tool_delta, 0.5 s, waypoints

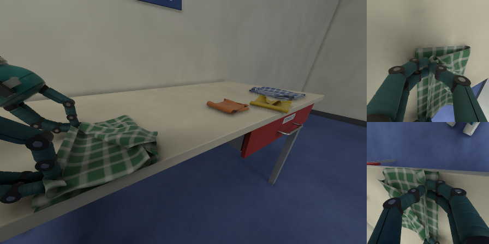R -200 144 120, 40 88 24, -75 47 -46, 0, tips 0 -12 145, 12 3 146, -12 4 147. L -296 143 281, 40 88 25, 76 -47 45, 0, tips 0 11 146, 12 -5 147, -12 -3 147. Base. Head 0 26. Camera 975, 0 44 90, 100 0 0

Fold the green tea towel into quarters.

R501500499481500500531t500488500i500520501m500521500 L502500500500500500500t500487494i500508497m500509496
